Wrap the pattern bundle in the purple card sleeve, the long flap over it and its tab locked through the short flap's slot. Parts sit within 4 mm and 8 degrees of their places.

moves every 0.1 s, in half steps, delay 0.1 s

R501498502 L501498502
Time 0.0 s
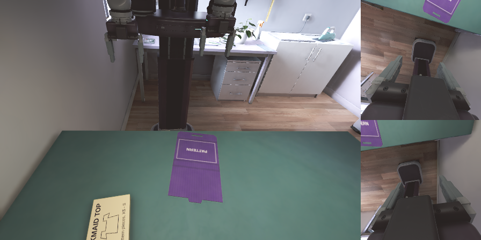C540 R453561405500600500401500487094e455440433 L537554417500600501401500487094e544438453

B504501501
B515503505
B530506509
B542509513
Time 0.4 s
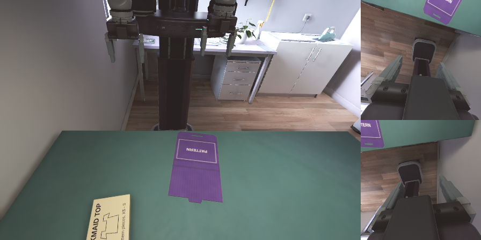C540 R456561400500600499401500486094e458440426 L540554414500600500401500486094e546438448

B551511516
B554511517
B553511516
B546510515
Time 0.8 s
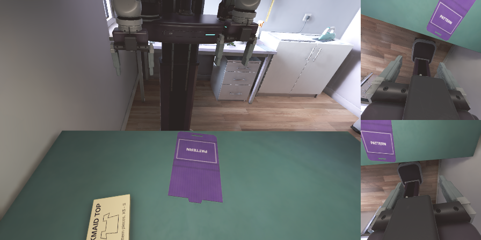C540 R470562373500600500402500481094e469440403 L553555391500600501402500481094e557438428

B536508512
B522504507
hold
hold
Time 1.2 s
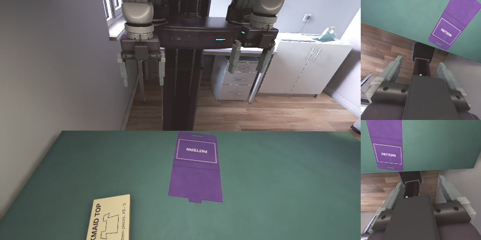C540 R476561363500600500402500479094e475440392 L559555382500600501402500479094e562437420

hold
hold
hold
hold
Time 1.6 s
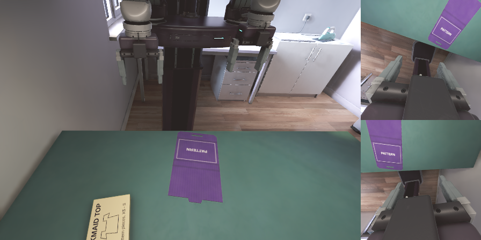C540 R475561364500600500402500479094e475440392 L558554384500600501402500479094e562438420

hold
hold
L499498507
hold
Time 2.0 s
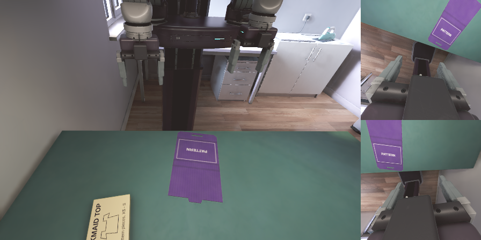C540 R476561364500600500402500479094e475440392 L558554383500600501402500479094e562438420

R501500502
R502506499e500508500 L502506499e500508500
R500518500e500520500 L500518500e500520500
R501530502e500532500 L501530502e500532500
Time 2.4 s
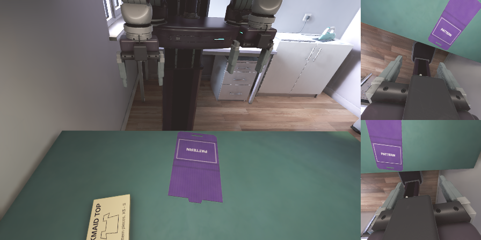C540 R476564363500600500402500479094e475442392 L558556383500600501402500479094e562440419

R500540504e499540498 L501540504e499540498
R500548504e500546494 L501548504e500546494
R501546502e500546494 L499548503e500546494
R501542502e499542498 L499542503e499542498
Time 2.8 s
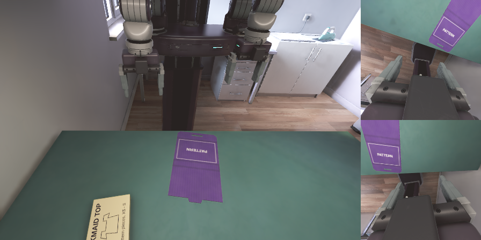C540 R476573364500600500402500479094e475452391 L558567383500600501402500479094e561449418

R501538502e500542500 L501538502e500540500
R501538502e500542500 L501538502e500540500
R501540502e500542500 L501540502e500542500
R501542502e500544500 L501542502e500544500
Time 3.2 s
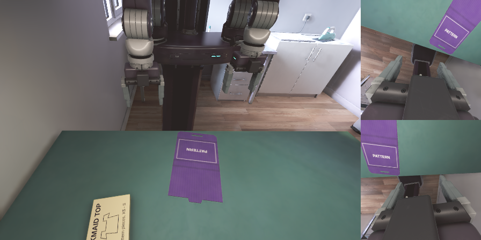C540 R476583364500600500402500479094e475461390 L558576383500600501402500479094e561458418

R499542503e500544500 L501542502e501544502
R499540503e501542502 L499540503e501542502
R501538502e501540502 L499538503e501542502
R501540502e500542500 L501540502e500542500
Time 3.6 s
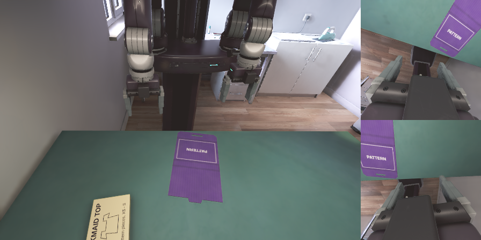C540 R476592364500600500402500479094e475470391 L558585383500600501402500479094e561467418

R501542504e500542500 L501542502e500542500
R501542502e500542500 L501542502e500542500
R501540502e500542500 L501540502e500542500
R499536503e499540503 L501538502e501540502
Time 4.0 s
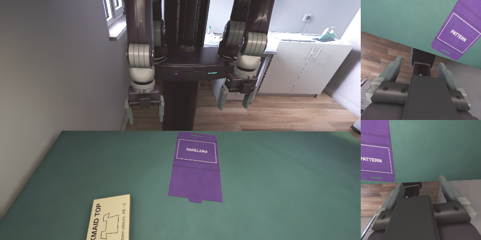C540 R476601364500600500402500479094e475479390 L558594383500600501402500479094e561477418

R499530503e499536509 L499530503e501536508
R501520502e500526511 L499518503e502526510
L501508504
hold
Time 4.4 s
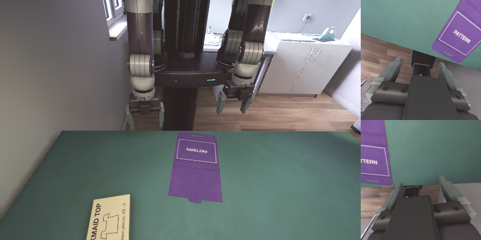C540 R476606364500600500402500479094e475485392 L558599383500600501402500479094e562482420

hold
hold
hold
R493504466496500500474
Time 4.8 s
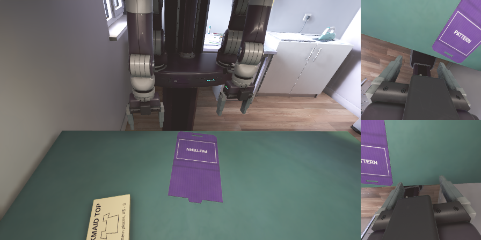C540 R476606364500600500402500479094e475485392 L558599383500600501402500479094e562482419

R485512426493500499500
R481516404490500497500
R481516398490500497500
R480514396488500498500
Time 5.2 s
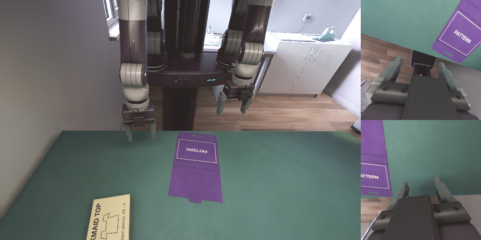C540 R472609345502600495402501479068e472491383 L558599383500600501402500479094e562482419

R482514395488500498500
R482514395488500498500
R481516393488498498500
R479516394487500499500
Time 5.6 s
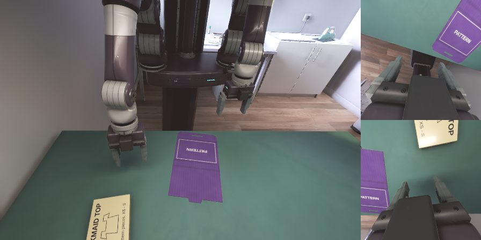C540 R468613322503599488402501478068e470501373 L558599383500600501402500479094e562482420

R480514396487500499500
R484512405488500498500
R485510420491500499500
R491506450493500499500
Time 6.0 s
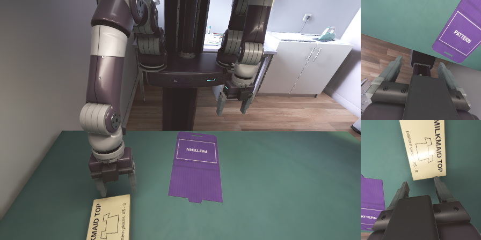C540 R464616302504598482402500479068e467513364 L558599383500600501402500479094e562482420

R496500478 L501498502
R500498494496500501500
hold
R501498502
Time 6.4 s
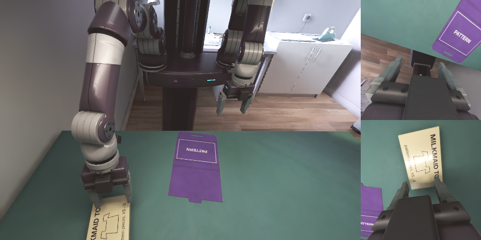C540 R463617299504598480402500479068e467515363 L558599383500600501402500479094e562482420

hold
hold
R501498502
hold
hold
R501496504
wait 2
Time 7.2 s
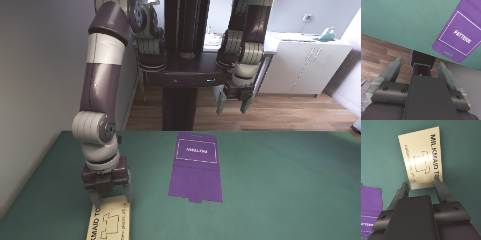C540 R463616299504598480402500479068e467515364 L558599383500600501402500479094e562482420

hold
R494502496497500499500 L492500497500510500460
R487508490 L485502489500520500460
R486514491497502499500 L481504484500526500460
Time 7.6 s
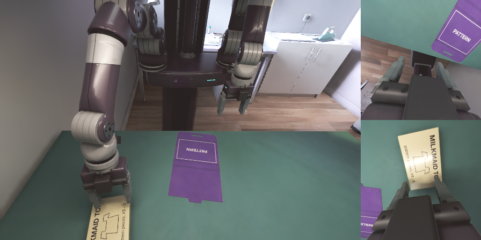C540 R462617298505598479402500479068e466516363 L557599382500600501401500486054e561483418

R489516494 L480504482500530500460
R494518496 L478504483500534500460
R498520501498500501500 L477502479498536501482
R501512508500498500500 L474504478498540501500
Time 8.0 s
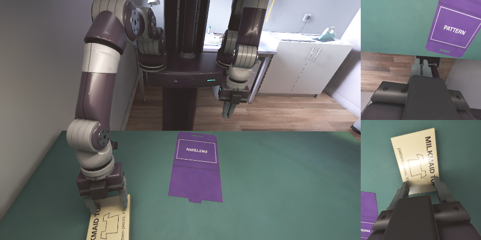C540 R460621296505597477402500479068e465520362 L552600377501600501401500510000e558485415

R503506518503492501500 L473504476498542501500
R503506533510482503500 L472504473500544500500
R503508551514472503500 L469504471500546500500
R504508559515466505500 L467506472498546501500
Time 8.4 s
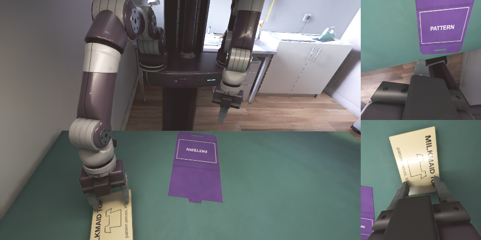C540 R461622302505598483405500467068e465518363 L546601371501600501409500542000e554488411

R504508563517464506500 L468506474498548501500
R505508567519462510500 L469504471500548500500
R505508567517460510500 L468504470500548500500
R507508571512456508500 L467506470499548503500
